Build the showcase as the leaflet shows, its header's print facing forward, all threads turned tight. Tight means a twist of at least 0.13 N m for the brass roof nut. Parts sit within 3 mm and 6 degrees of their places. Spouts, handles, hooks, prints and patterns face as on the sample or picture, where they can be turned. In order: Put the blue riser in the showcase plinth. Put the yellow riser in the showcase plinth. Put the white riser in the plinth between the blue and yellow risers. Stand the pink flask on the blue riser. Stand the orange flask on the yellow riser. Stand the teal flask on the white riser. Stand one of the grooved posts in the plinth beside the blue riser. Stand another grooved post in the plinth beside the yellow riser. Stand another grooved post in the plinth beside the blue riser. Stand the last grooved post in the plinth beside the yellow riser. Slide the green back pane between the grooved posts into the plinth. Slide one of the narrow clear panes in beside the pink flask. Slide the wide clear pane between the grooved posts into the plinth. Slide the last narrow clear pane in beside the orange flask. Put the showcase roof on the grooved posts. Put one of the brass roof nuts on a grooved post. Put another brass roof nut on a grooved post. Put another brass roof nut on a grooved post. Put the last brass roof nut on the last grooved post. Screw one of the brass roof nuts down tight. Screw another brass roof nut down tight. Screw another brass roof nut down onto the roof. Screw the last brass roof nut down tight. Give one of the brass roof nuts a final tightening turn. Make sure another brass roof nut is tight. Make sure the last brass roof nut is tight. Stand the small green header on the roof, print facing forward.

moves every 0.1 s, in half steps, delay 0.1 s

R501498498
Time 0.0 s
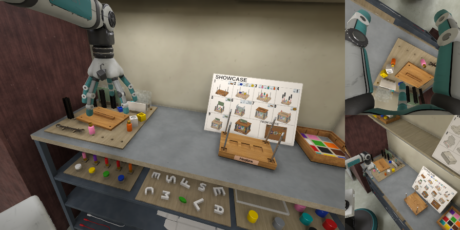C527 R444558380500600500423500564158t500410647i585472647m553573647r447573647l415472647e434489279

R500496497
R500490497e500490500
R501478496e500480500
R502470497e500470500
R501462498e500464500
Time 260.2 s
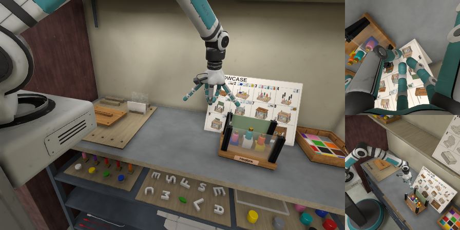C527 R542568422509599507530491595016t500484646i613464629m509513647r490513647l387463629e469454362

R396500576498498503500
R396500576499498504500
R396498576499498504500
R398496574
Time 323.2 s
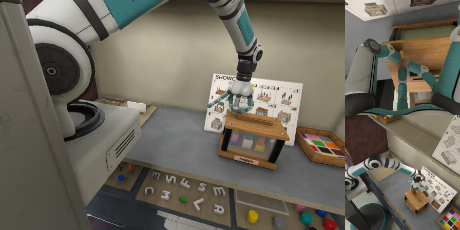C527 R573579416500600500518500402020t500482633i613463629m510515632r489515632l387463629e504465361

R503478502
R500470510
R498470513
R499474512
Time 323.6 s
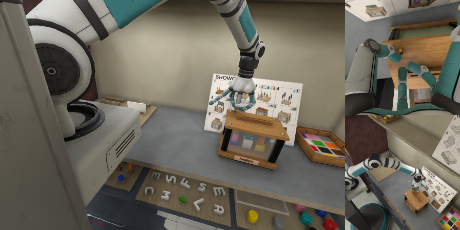C527 R575575417500600500518500402020t500482633i613463629m510515632r489515632l387463629e504465360

R500484507
hold
hold
hold
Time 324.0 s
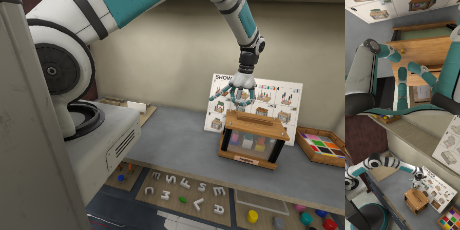C527 R575571419500600500518500402020t500482633i613463629m510515632r489515632l387463629e503464361

R501506491
R504514483
R507520480
R506522482
R502520487
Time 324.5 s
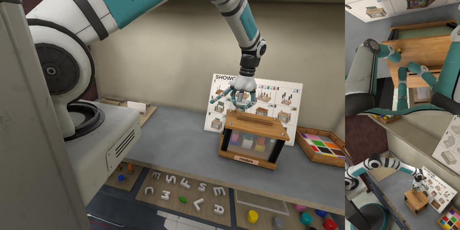C527 R576574417500600500518500402020t500482633i613463629m510515632r489515632l387463629e505465360

R499514494
R498508499
R498504499
hold
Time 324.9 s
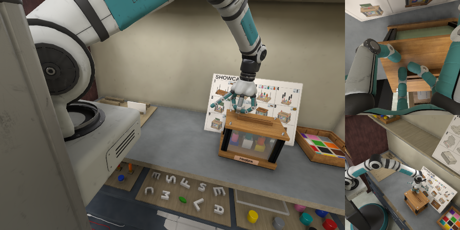C527 R576578415500600500518500402020t500482633i613463629m510515632r489515632l387463629e506467360

hold
hold
R501500498
R502500497
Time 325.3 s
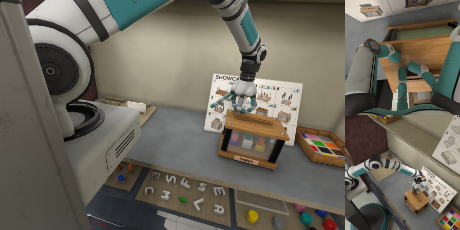C527 R576578415500600500518500402020t500482632i613463629m510515632r489515632l387463629e506467360

R505498496t500499501
R505498496
R505498496
R505494496
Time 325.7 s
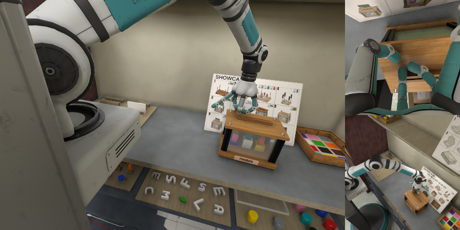C527 R578578415500600500518500402020t500482632i613463629m510515632r489515632l387463629e506467360

R504488498t500499501
R502482501
R497474508
R493472513
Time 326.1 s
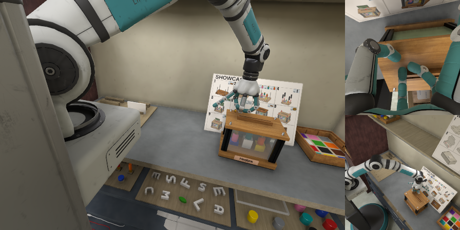C527 R579577415500600500518500402020t500482633i613463629m510515632r489515632l387463629e507467360

R492474514t500500499
R492478511
R495486507
hold
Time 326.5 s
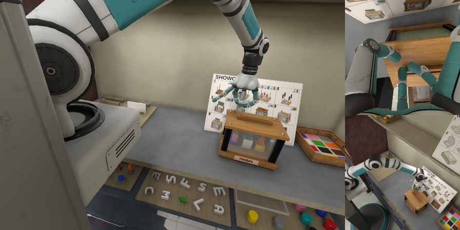C527 R578572418500600500518500402020t500482632i613463629m510515632r489515632l387463629e505466360

hold
hold
R490506493
R483516490
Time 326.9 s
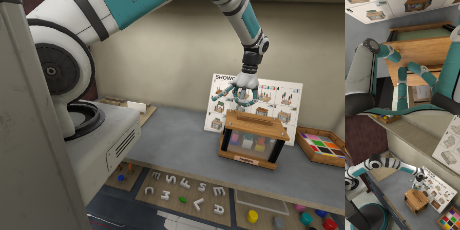C527 R578571418500600500518500402020t500482632i613463629m510515632r489515632l387463629e505466360

R478522486
R478524486
R484522491
R492518497
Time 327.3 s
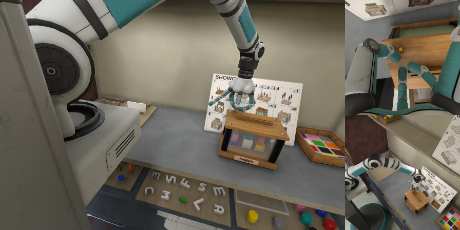C527 R574576416500600500518500402020t500482632i613463629m510515632r489515632l387463629e504464360

R497512498
R500508497
R502502497
R505498496t500500501
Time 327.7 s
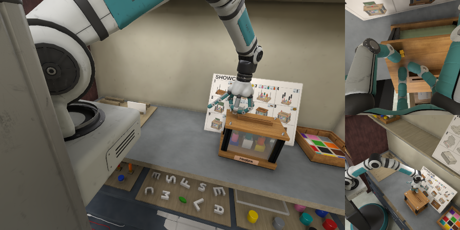C527 R574579415500600500518500402020t500482632i613463629m510515632r489515632l387463629e504465360

R507496497
R507494497
R507494497
R505494496
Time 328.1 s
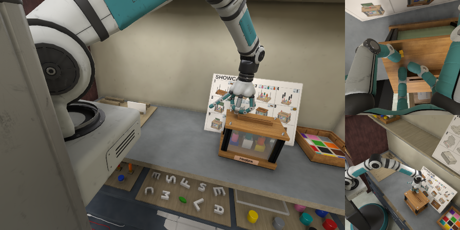C527 R575579415500600500518500402020t500482633i613463629m510515632r489515632l387463629e505466360

R505494496
R505494496
hold
hold
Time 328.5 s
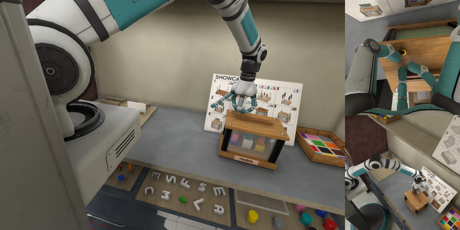C527 R577578415500600500518500402020t500482633i613463629m510515632r489515632l387463629e506467360

hold
R500492503501496498500
R503484507501490498500
R507476515500480500500
R509476519500476500500
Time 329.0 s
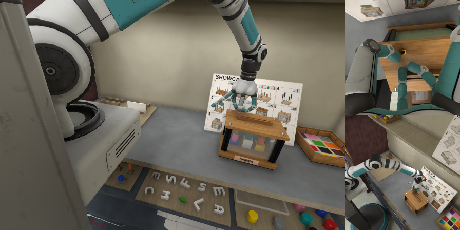C527 R577577416500600500520500402020t500482633i613463629m510515632r489515632l387463629e506466360

R505492513500484500500
R500508503500494500500
R498510499
hold
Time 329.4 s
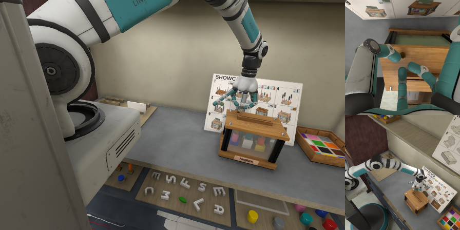C527 R579575419500600500533500406020t500482633i613463629m510515632r489515632l387463629e506469361

hold
hold
R497506498500498500500t500499500r500501501
R497516498
R497520498m501501500
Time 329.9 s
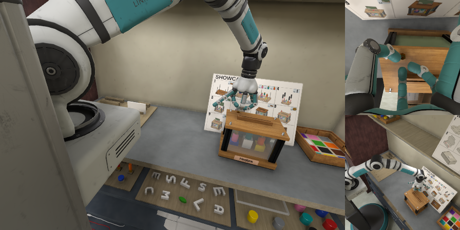C527 R579576419500600500533500406020t500482633i613463629m510515632r489515632l387463629e507469362

R498518499
R498516499
R498512499
R498506496
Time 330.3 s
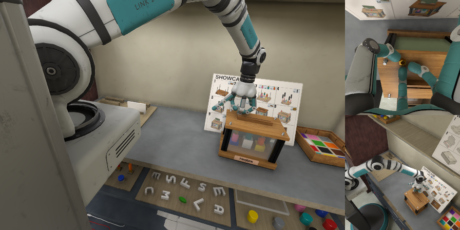C527 R579581419500600500534500406022t500481633i613463629m511516632r489515633l387463629e507471362

Rr499500500
hold
Rm500500501
Rt500501501m499499501r500499501
Rt500504501m497497501r502496501
Rm497496500
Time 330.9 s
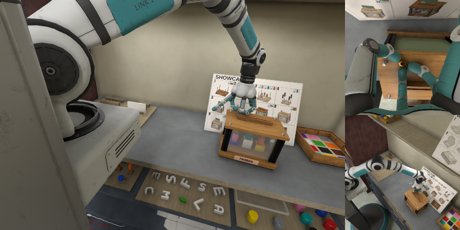C527 R579581419500600500534500406020t500482632i613463629m511515632r489515632l387463629e508472362

Rt500505500m497496500r503496500
Rt500505500m497496500r503496500
Rt500505500m498496500r503496500
Rt500502499i500500501m499498499r501499499
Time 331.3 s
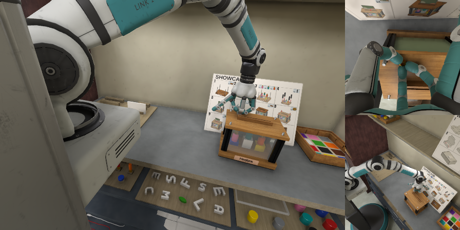C527 R579581419500600500534500406010t500487632i613463629m508511632r492511632l387463629e508472362

Rt500507493i497501503m496494494r504494494l503501503
Rt500513488i494502505m492490489r508490489l506502505
Rt500514488i494502505m492489489r508489489l507503507
Ri494502505l506502505
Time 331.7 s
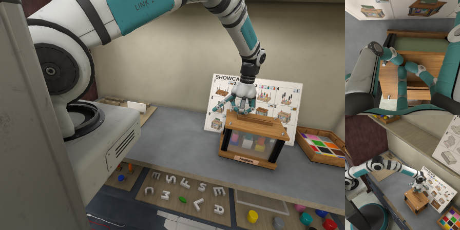C527 R579582419500600500534500406008t500488631i610464631m507510632r493510632l390464631e508472362

Ri494502505l506502505
Ri494502505l506502505
Ri494502504l506502504
Ri494502504l503501502
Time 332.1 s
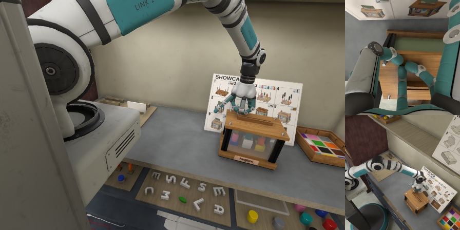C527 R579582419500600500534500406008t500488632i602467638m507510632r493510632l398467638e508472362

R497500498i493502504l502501501
R497492498i493502504l504501502
R496480499500498500500i493502504
R490460503500486500500i494502503l505501503
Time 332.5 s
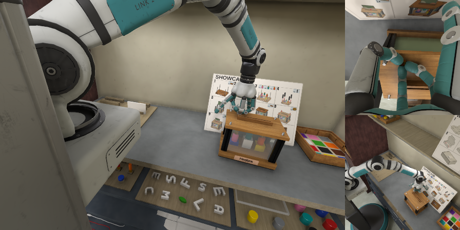C527 R579581419500600500534500406008t500488632i596469642m507510632r493510632l402468641e507471362

R484448506500474500500l505502503
R474448509500458500500
R468456507500444500500
R471472506500444500500
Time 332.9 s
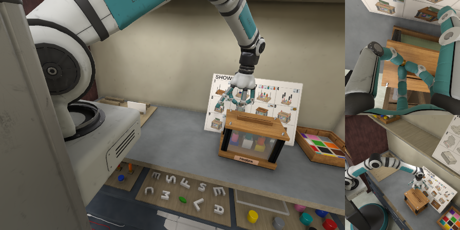C527 R576572420500600500551500414008t500488632i590471645m507510632r493510632l407470644e504466361

R478492504500454500500
R487508501500472500500
R496516499
R498512499
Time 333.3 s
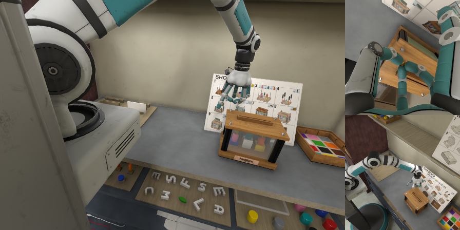C527 R571570421500600500577500436008t500488632i590471645m507510632r493510632l408470644e501462361

R498504499
hold
hold
R498512499
R498526499
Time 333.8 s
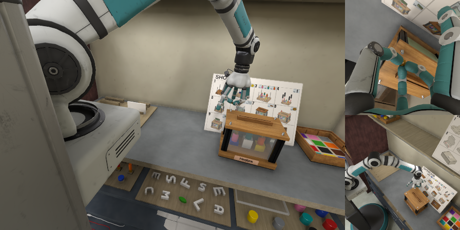C527 R571572421500600500577500436008t500488632i590471645m507510632r493510632l408470644e502463362

R497532498
R497528498
R498520499
R498512499500502500500
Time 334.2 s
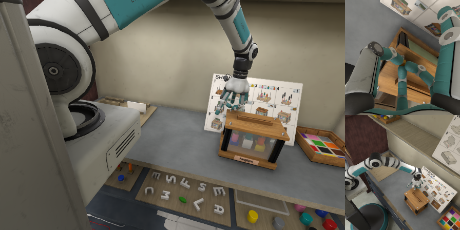C527 R571578421500600500577500436008t500488632i590471645m507510632r493510632l408470644e503466363

R497508498500512500500
R497504498500526500500
R498500499500548500500
R498500499500568500500
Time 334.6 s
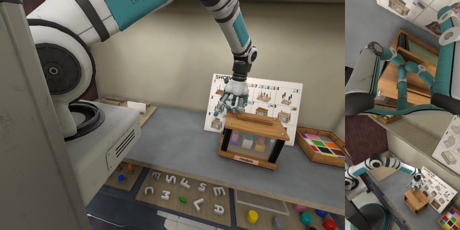C527 R571580421500600500570500429008t500488632i590471645m507510632r493510632l408470644e504467363

R498500499500576500500m491490489r509490489
R498500499500576500500
R498500499500566500500
R498500499501550498500
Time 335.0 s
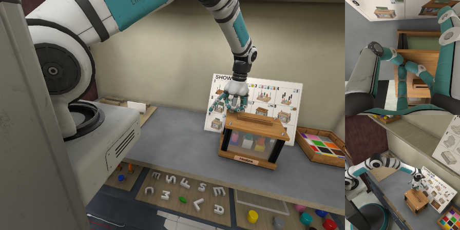C527 R571580421500600500524500403008t500489632i590471645m507510632r493510632l408470644e504467363

R498500499501528498500
hold
hold
Rt500510491m493492492r507492492
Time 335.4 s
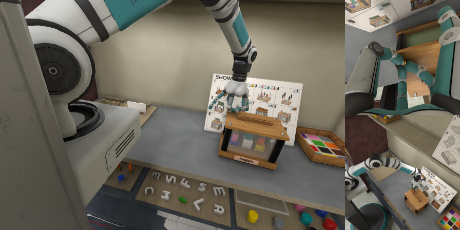C527 R571580421500600500500500400008t500489632i590471645m507510632r493510632l408470644e503467363

Rt500504498m497497498r503497498
Rt500499500m500501500r500501500
hold
Rt500499500m501501500r499501500
Rt500499500m501501500r499501500
Rt500497500m502502500r498502500
Rt500496500m502503500r498503500
hold
Rt500498500i510497494m501501500l491497494
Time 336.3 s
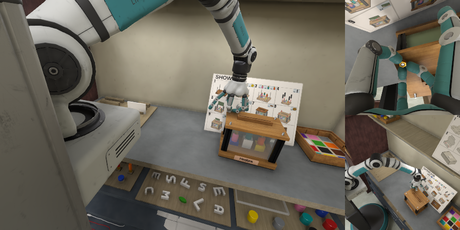C527 R571581421500600500501500400015t500485632i590471645m509513632r490513632l408470644e503467363

Ri515495491l485495490
Ri516495490m500500501l484495489
Ri514496490l488496491
Rt500499501i509497493l492497494
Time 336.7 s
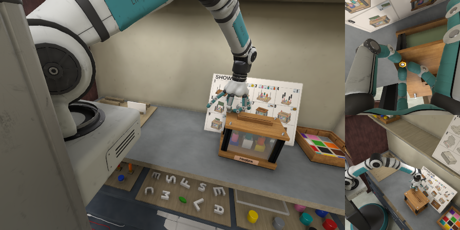C527 R571581421500600500501500400019t500483632i603467637m510514632r490514632l396466636e503467363

Ri506498495r500500501
R498496496t500498501m501501500r499501501
R498482496t500499500l499500499
R493468500500498500500i501500499
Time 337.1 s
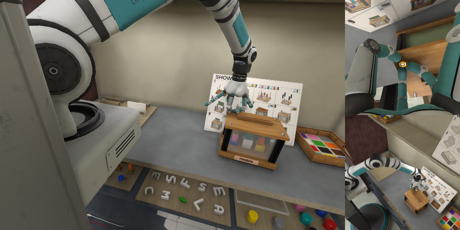C527 R571580421500600500501500400020t500482633i612464630m510515633r489514633l389464631e503467363

R466458510502486501500l498499498
R433456521502470504500
R402468531503456502500
R383484537505448503500l499500499
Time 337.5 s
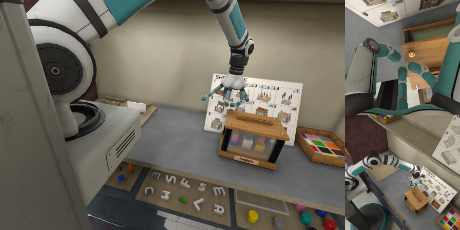C527 R564573424499600501512501401022t500481633i613464629m511515633r489515633l388463630e499461362

R376496542505444503500
R377500545508444503500
R380502547508444503500
R382504551508444503500l498499498
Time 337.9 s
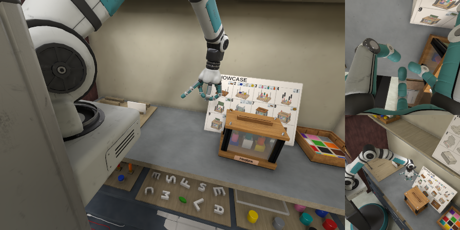C527 R538571433496600504551506414022t500481633i613464629m511515633r489515633l389464631e486452364

R384506555508444503500
R386506559509444501500
R392508565510444503500l499500499
R394510569510444503500
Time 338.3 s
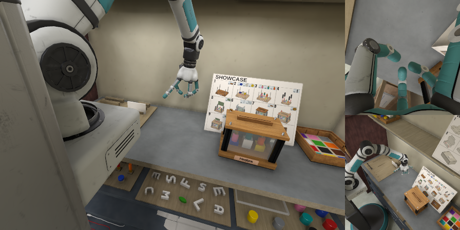C527 R512573445493599508582510443022t500481633i613464629m511515633r489515633l387463629e476450368

R394510572510444500500
R396512573511446498500
R398514574513446499500
R399514573513446499500
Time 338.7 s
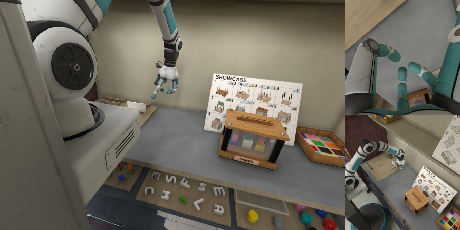C527 R492575459490599510597512478022t500481633i613464629m511515633r489515633l389464631e468454376

R397516571513444499500
R396518570514444498500
R397520569514446498500
R398520567514446498500
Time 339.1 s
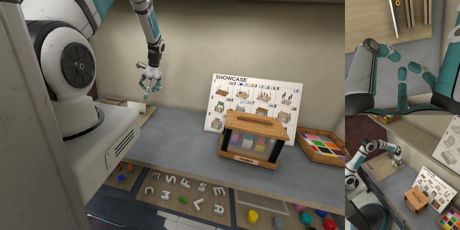C527 R465580477486598514596510526022t500481633i613464629m511515633r489515633l389464631e459461385

R398522567517446497500
R397522569518446496500
R398524567516446494500l498499498
R399526565516448494500
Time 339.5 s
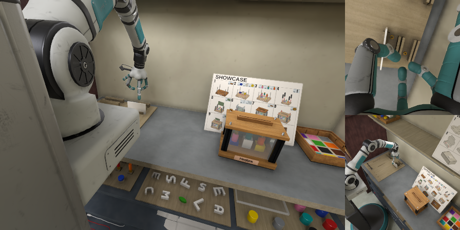C527 R445584491482597518581504559022t500481633i613464629m511515633r489515633l389464631e450473393

R408528560515452496500
R422530550512460497500
R453532531510476497500
R483528510506490499500
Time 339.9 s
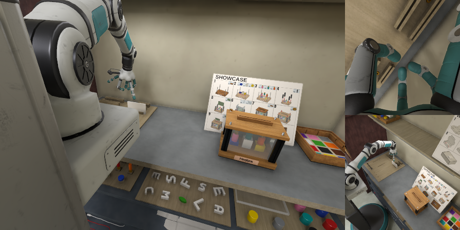C527 R422591506479596520550493586022t500481633i613464629m511515633r489515633l387463629e441490400

R498514499
hold
R502498497
hold
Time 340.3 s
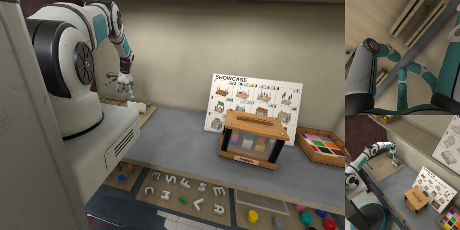C527 R419596508478595521546491588022t500481633i613464629m511515633r489515633l387463629e440495401

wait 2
R503498495
R505496493
R503496495
hold
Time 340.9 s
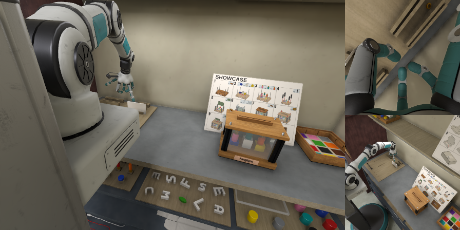C527 R419596508478595521546491588022t500481633i613464629m511515633r489515633l387463629e440494401

hold
R501512498
R501530498
R500550500
R499558502502500501500
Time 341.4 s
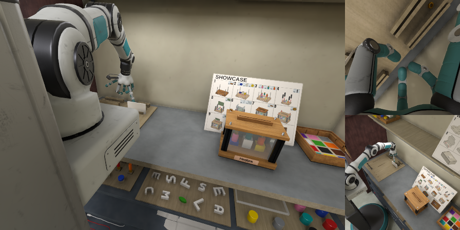C527 R419599508478595521546491588022t500481633i613464629m511515633r489515633l387463629e440497401

R498548499
R501528498
R502516497
R502514497
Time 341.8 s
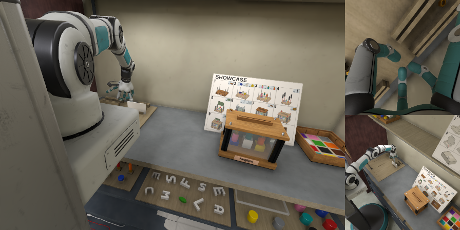C527 R419609508478595522546491588022t500481633i613464629m511515633r489515633l387463629e440505402

Rl501500501
Rl501501501
R497502498
R494500498
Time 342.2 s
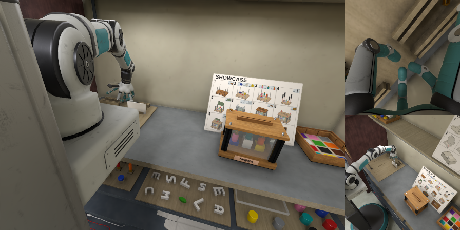C527 R419611508479595521546491588022t500481633i613464629m511515633r489515633l386463628e440508403

R487500501l503501502
R480500503l503501502
R472502505l504501503
R468502504l504500503
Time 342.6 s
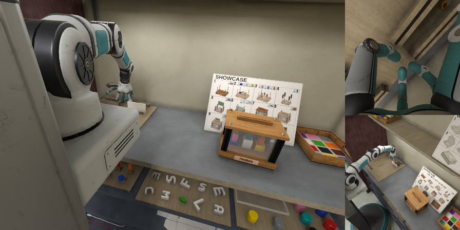C527 R417611509479595521546491588022t500481633i613464629m511515633r489515633l388464630e438510403

R466502503l504500503
R466502500l498498497
R467502488l497498496
R470504481l497498495
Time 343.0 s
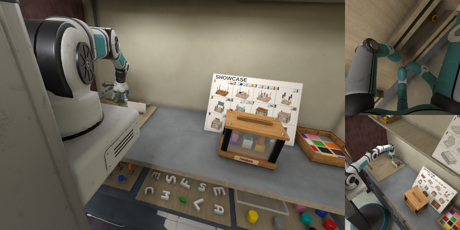C527 R410611510479596521546491588022t500481633i613464629m511515633r489515633l390465632e435514402

R470502476l498498496
R471502475l498498496
R470502476l503499500
R472502477l503499500
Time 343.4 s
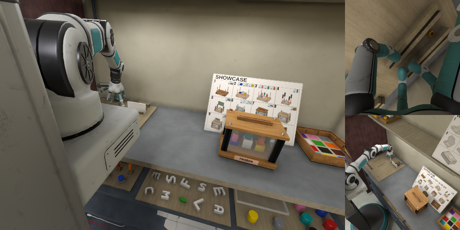C527 R404611507479596521546491588022t500481633i613464629m511515633r489515633l388464630e432507402

R476500478l500498497
R481500482l496498494
R487502488l493497492
R491502491l491497491
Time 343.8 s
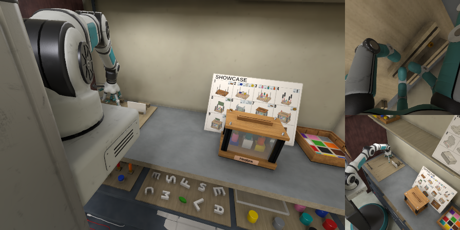C527 R398611502479596521546491588022t500481633i613464629m511515633r489515633l391464631e429502401

hold
hold
hold
Rl492498492
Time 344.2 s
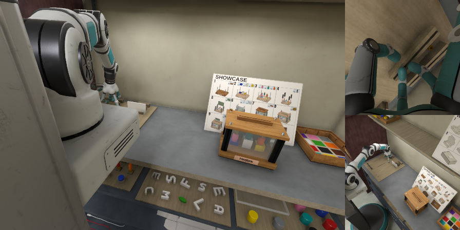C527 R397611501479596521546491588022t500481633i613464629m511515633r489515633l389463630e428502400

R501500496
R501488496l492498493
R500476497502496501500
R497470500503480495500l499500500
